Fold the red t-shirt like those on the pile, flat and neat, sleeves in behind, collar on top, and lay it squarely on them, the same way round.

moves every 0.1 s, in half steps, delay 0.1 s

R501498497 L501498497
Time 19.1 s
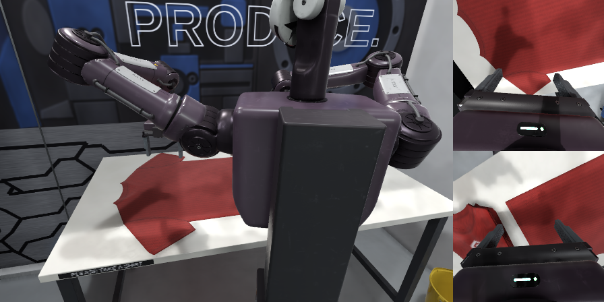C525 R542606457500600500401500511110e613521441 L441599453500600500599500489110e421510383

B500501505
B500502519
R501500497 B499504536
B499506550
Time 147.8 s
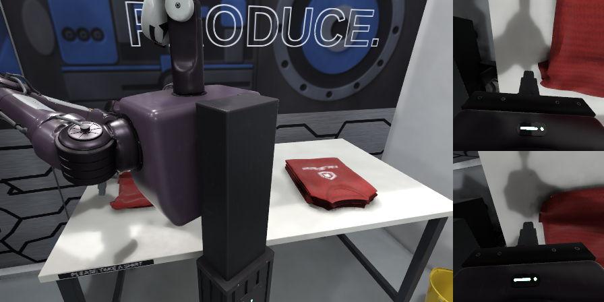C525 R369637490479598495595521521000e455548476 L378637447483598496596517521000e368531390

R504482498 L503482501
R504486498 L502488499
hold
L504498498
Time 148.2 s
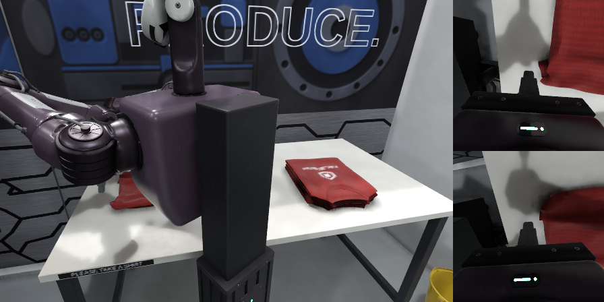C525 R369634490479598495595521521000e455546476 L378634447483598496596517521000e369530389

hold
hold
R520496503502500499514 L516496500500500500514
R533494507501500497509 L531494503501500497509
R540490510501500497500 L541492505e511496517
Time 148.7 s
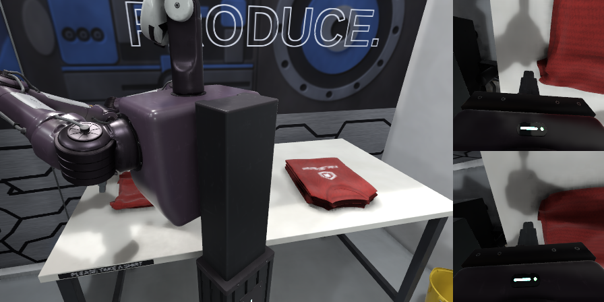C525 R371634491480598496596520521000e456546477 L380634447484599496596517521000e369530389

R542492511502500495512 L546492505501500497512
R548492513 L550490505
R551492514500500496509 L551490506501500497510
R556492515502500495500 L557492508500500496500
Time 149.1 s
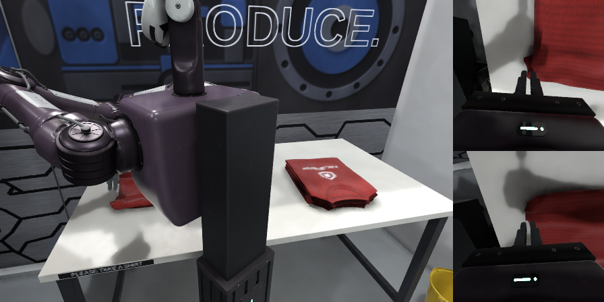C525 R380632494483599497596517521008e463542484 L390632449485599497596515522008e371529392

R558492514502500495509 L561494508500500496515
R560492515502500495500 L563494507501500497500
R563494516501500493506e534484520 L566494508503500496506e520500528
R564494518501500493500e536482519 L568494509502500495500e522500529
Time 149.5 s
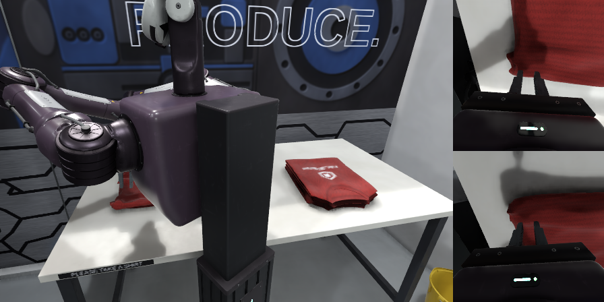C525 R393631497487599498597513521028e472539491 L404631451488599497597512522029e374529397

R567496518502500495505 L568496509500500496505e521504530
R567498518502500495500 L568498509500500496500e524508532
R570500519501500493507 L569498510502500495506
R570500519 L572500511502500495500
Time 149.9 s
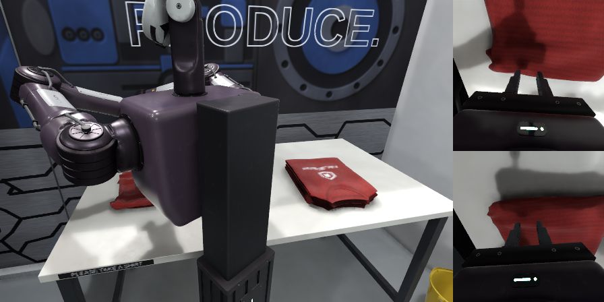C525 R407630502492600499597508522039e482535496 L419630453492600498597509522040e379530404

R571498518502500495506 L571502509502500495506
R571500518501500493500 L571502509502500495500
R570502519502500495504 L571502509502500495505
R570502519502500495500 L569502510502500495500e535508531
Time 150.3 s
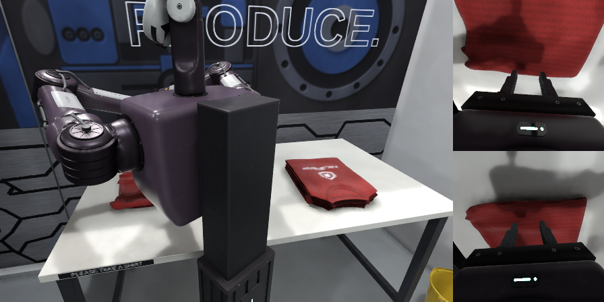C525 R422631506496600499598504522050e493534501 L434631456496600499597504522051e385532411

R568502516502500495504 L567502509502500495503
R562504514500500496500 L562502510
R559504513 L557504508501500497500
R556504511501500497500e540494503 L554506507
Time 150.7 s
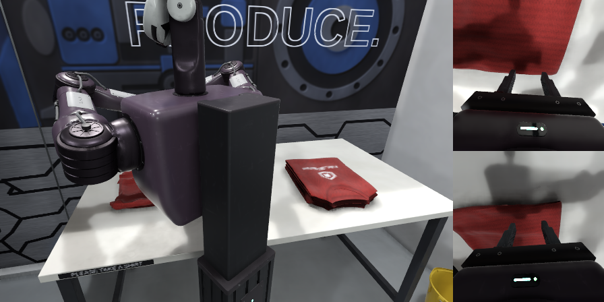C525 R437632511499600500598501522054e505533503 L449632458499600499598502522054e393535418

R550504509 L549506507
R543508508 L544510506502500499500
R541516508 L540514506
R534522504 L532522505
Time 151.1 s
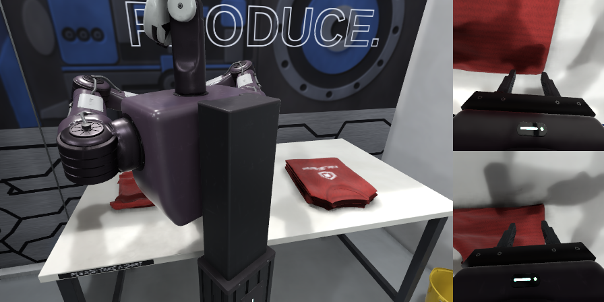C525 R448634513499600500598500522054e514533504 L459634460499600500598501522054e401537423

R529524503 L527524504
R516514500e506518503 L516514500
L504504498
R499498498
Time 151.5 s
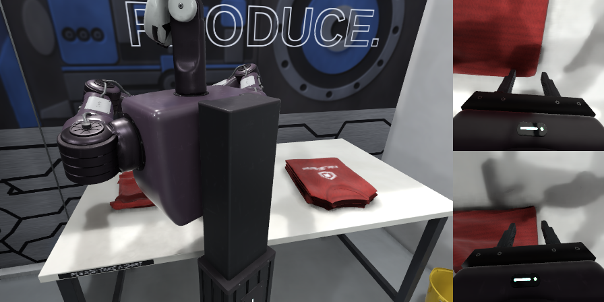C525 R453638514500600500598500521054e519536505 L464638462499600500598501522054e407541425

hold
R501498497
hold
R498498496
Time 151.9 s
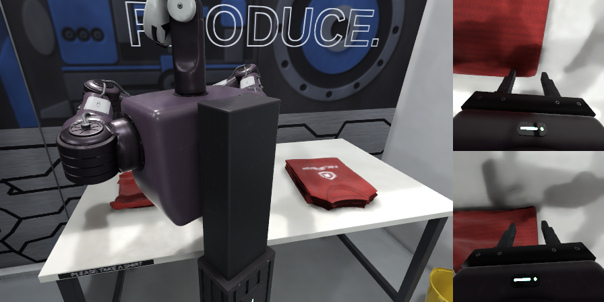C525 R453638514500600500598500522054e519536505 L464638462500600500598501522054e406541425

R496496497 L498498496
R496496497 L497498495
hold
hold
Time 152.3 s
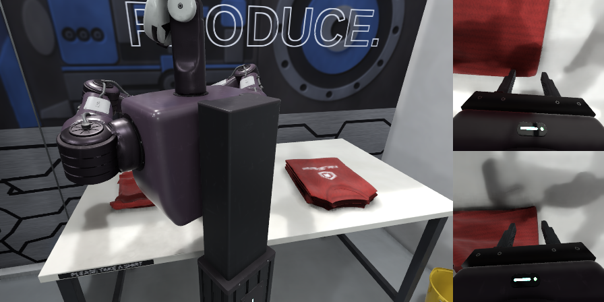C525 R452638514500600500598500522054e519536505 L464638461500600500598501522054e406541425

hold
R501504497 L501504497
R501508497 L501508497
R501510497 L501510497e503498501
R501510497 L501512497
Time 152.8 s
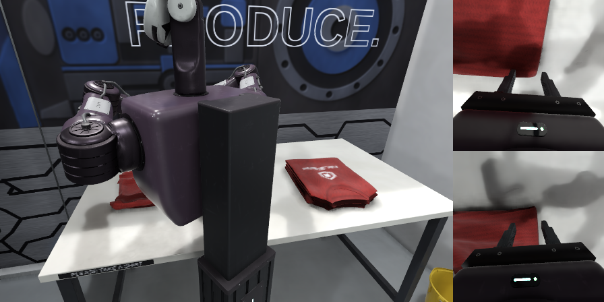C525 R452639514500600500598500521054e518536505 L464639461500600500598501522054e406541425

R501512497 L501512497
R499514498 L501514497
R499514498 L499516498502502499500
R501514497 L499516498e494526501
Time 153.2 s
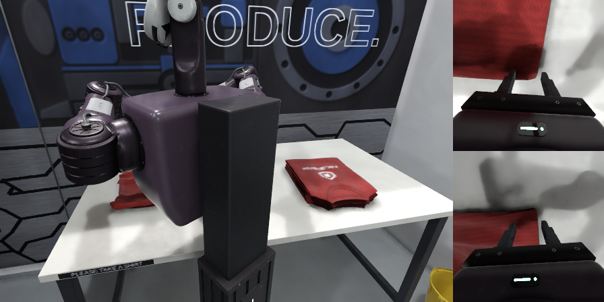C525 R452642514500600500598500521054e518538505 L464642461499600500598501522054e407542426

R501514497 L501514497e496530502
R501514497e495518503 L501514497e498524501
R501514497e497524504 L501514497
R501512497500500500500e495522503 L501512497
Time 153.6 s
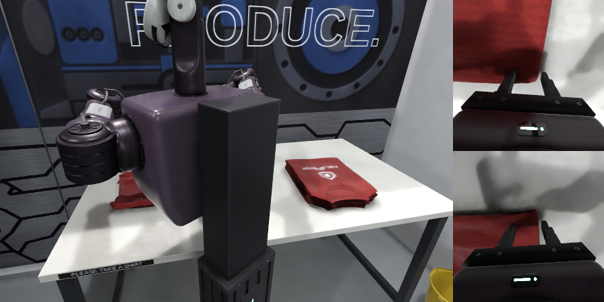C525 R452646514500600500598500522054e517540505 L464646461500600500598500521054e406547426

R502510499 L501510497
R501508497 L501508497
L501504497
R501500497
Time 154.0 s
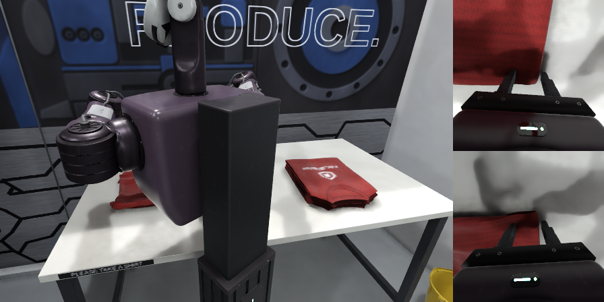C525 R452648514500600500598500522054e517543506 L464648461500600500598500521054e407548426

hold
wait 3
R501502497 L499502498
R501506497
R501506497
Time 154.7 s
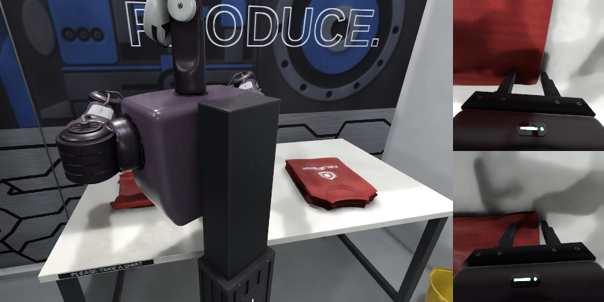C525 R452649514500600500598500522054e517543506 L464649461500600500598500521054e407549426

R501506497 L501502497
R501508497
hold
L499502498
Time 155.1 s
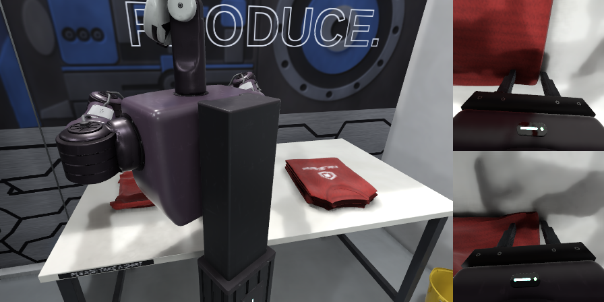C525 R452650515499600500598501522054e517544506 L464649461500600500598500521054e407549427

L499502498499500498500
R501506497 L499502498
hold
hold
hold
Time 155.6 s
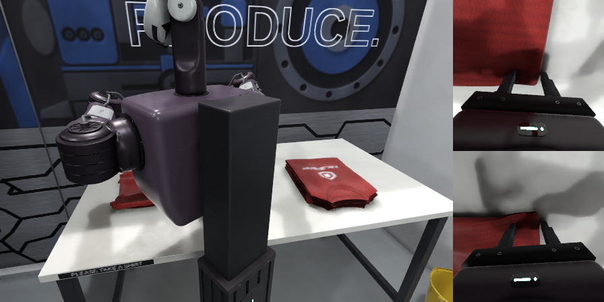C525 R452650515499600500598501522054e517544506 L464649461500600500598500521054e407549426

hold
R501506497501500497496 L499502498502500499496
R500506496 L498502496
R498506496499500498492 L495502496500500500492
R495506496 L494502497
R495506496501500497488 L495502498500500500492
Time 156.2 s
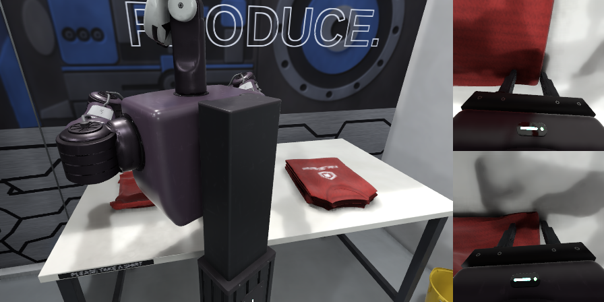C525 R452650514499600500598501522053e517544506 L464649461500600500598500521046e407549426

R498506496 L496502497
R500506496501500497496 L496502497501500497496
R498506496 L494502497
R498508496499500498495 L495502496500500500495
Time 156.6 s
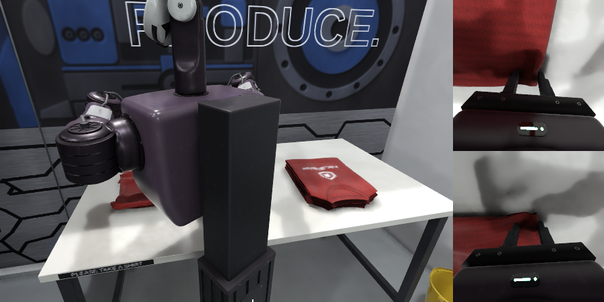C525 R451650514499600501598501522039e515544506 L463649461500600500598500521039e406549426

R497506495 L495502496500500500500
R498506496499500498496 L496502497500500500496
L495502498
R498506496501500497496 L495502496500500500495
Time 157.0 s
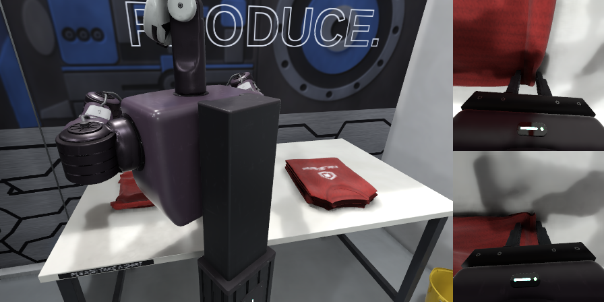C525 R450650514499600500598501522031e515544506 L462649461500600500598500522031e405549426

R497506495 L495502496
R497506495501500497495 L495502496501500497496
R495506496 L494502497
R496506497500500500495 L494504497500500500495
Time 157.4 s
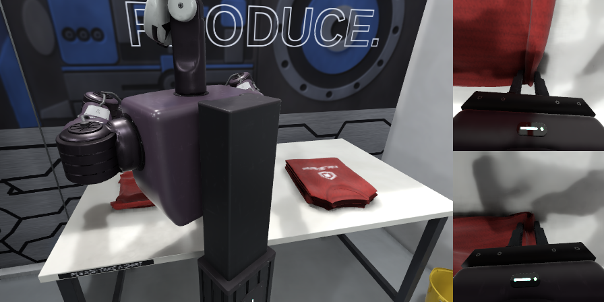C525 R449649514500600500598500522023e513544506 L461649461501600500598499522023e404549425

R495506496 L494504497
R497506495499500498494 L495502496500500500495
R495506496 L494502497
R494506497500500500494 L493504495500502500494
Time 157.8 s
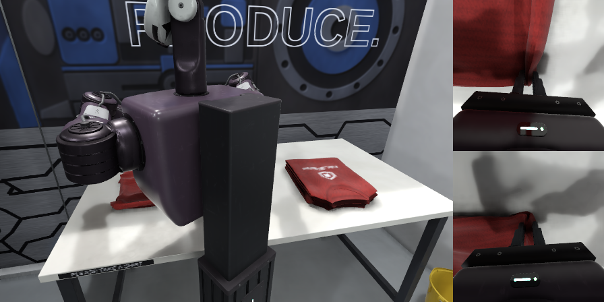C525 R448649513500600500598500522016e513544506 L460649461501600500598499522016e403549425

R495506496 L493504495
R495506496500500500494 L493502495500500500494
R494506497500500500494 L491502496498500501494
R494506497 L491504496
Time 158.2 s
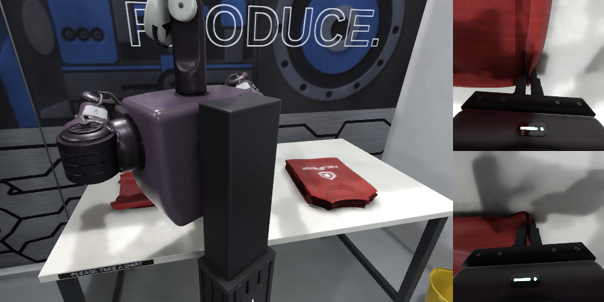C525 R447649513500600500598500522008e512544506 L459649460501600501598499521009e402549424

hold
hold
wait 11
R496498497 L495498496501498502500
R496492497499500498500 L494492494
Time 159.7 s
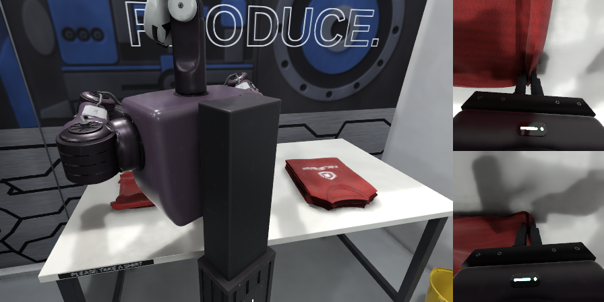C525 R447649513500600500598500522008e511544506 L458649460500600500598499521009e402549424

R495486496 L494486494
R494478497 L495480496
R494474497 L495476496
R493472495 L493474495
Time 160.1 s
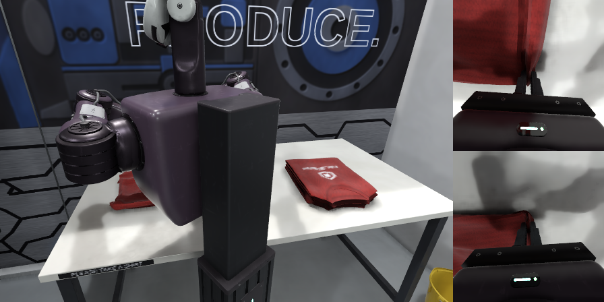C525 R445646513500600499598500522007e511543506 L457646460500600500598500522009e400547424

R493470495 L492470493
R489468497 L490468494
R488466495 L488468495
R488464495 L488468495
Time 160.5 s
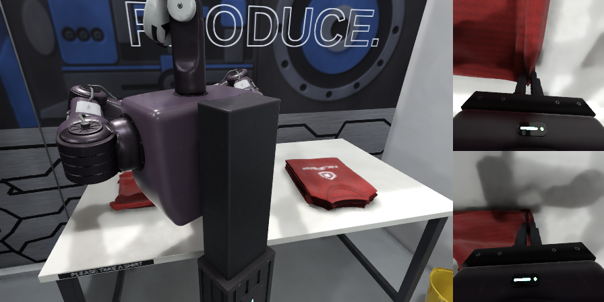C525 R444640513500600500598500522007e511541505 L455639459500600501598500522009e398544422

R486466496 L489466492
R485466494 L485464492e490476490
R483464493 L483466493e493462488
R483464493 L483466493e494454485
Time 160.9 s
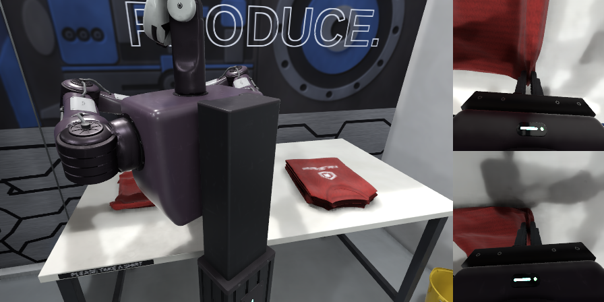C525 R440632512500600499598500522007e509537505 L452632458500600500598500522009e395539420

R483466493 L482464492e491464484
R481466494 L482466492
R478466494e474472489 L478468494
R477468492e470466487 L477468492
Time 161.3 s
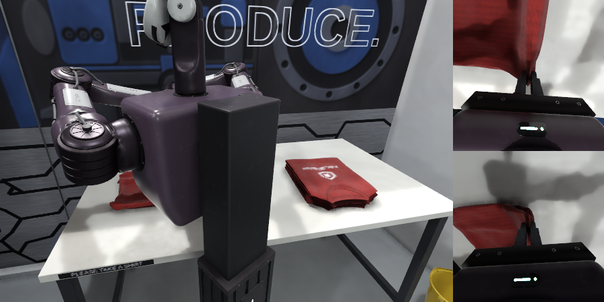C525 R436625511500600499598500522007e507534504 L448624457500600501598500522009e393531416

R476468493e473474487 L476468490
R477472492 L478472489e490472481
R477472492 L477474492e496462480
R478474494e473482487 L478474494e493470479
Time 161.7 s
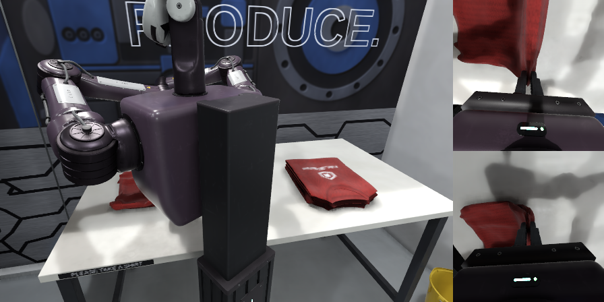C525 R431618510500600499598500522007e502528501 L443618456500600501598500522009e389526412

R478478494e474478485 L480478493
R480478493e475482487 L479478491
R482480492 L480480493
R483484493 L483484493
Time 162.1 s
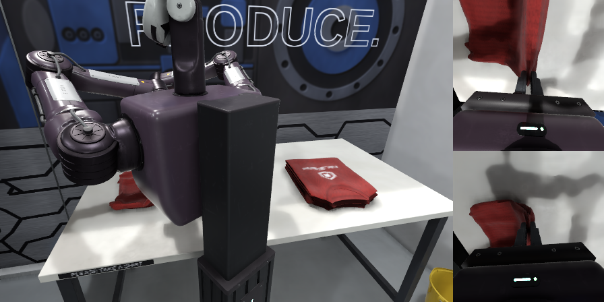C525 R426614509501600499598500522007e498524499 L438613455500600501598500522009e387521407

R486486496 L487488493
R491490496 L490490494
R495494496
hold
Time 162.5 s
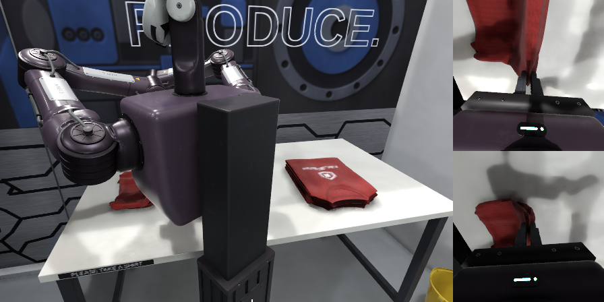C525 R423611508500600499598500522007e495523497 L435611454500600500598500522009e385520405

L501498497
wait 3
R501496497
R501492497 L501492497
R501482497e493486499 L501482497e501484502
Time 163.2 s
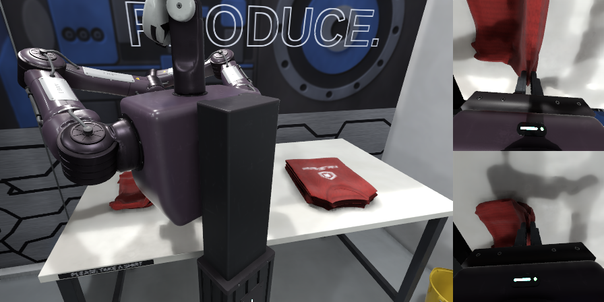C525 R423611508500600499598500522007e495522497 L435611454500600500598500522009e385520404

R501472497e493474499 L501472497e501472502
R501464497e493466499 L500466496e501466502
R501458497e492462498 L500458496e500462500
R499448498e494458497 L501448497e499458498
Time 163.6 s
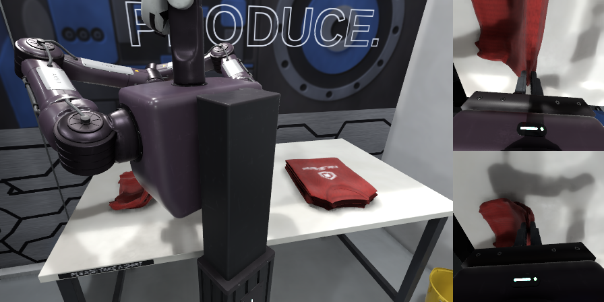C525 R423604508500600499598500522007e495517497 L435604454500600500598500522009e385514404

R501450497e494460497 L501450497e500460500
R500456496e493462499 L500458496e500462500
R501458497e493462499 L500458496e500460500
R501456497e493460499 L501458497e501460502
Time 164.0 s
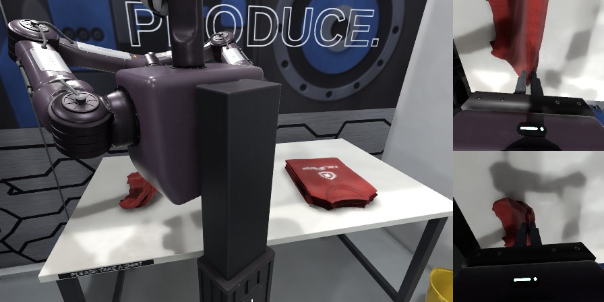C525 R423594508500600499598500522007e495507497 L435594454500600500598500522009e385505404

R501456497e493460499 L501456497e501460502
R501456497e493460499 L500456496e500460500
R501458497e493462499 L500458496e500462500
R500460496e493464499 L501462497e501462502
